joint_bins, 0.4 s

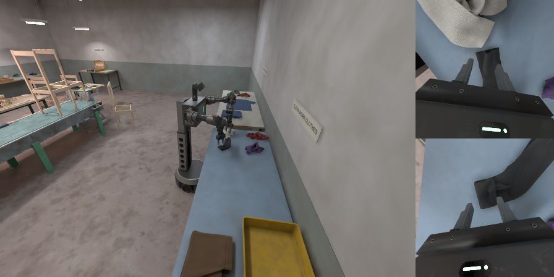R joints 98 22 -118 120 -61 -10 44, 432 -147 83, 5 6 -100, 62 78 8, 53. L joints 99 17 -111 110 -69 1 75, 464 122 114, 0 0 -100, 96 -29 0, 50. Torso joints 752. Base. Camera 811 -1887 1180, -26 82 -50, 95 31 2

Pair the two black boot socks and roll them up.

117 136 126 132 137 106 121 30 128 128 128 128 128 128 128 116 128 128 128 128
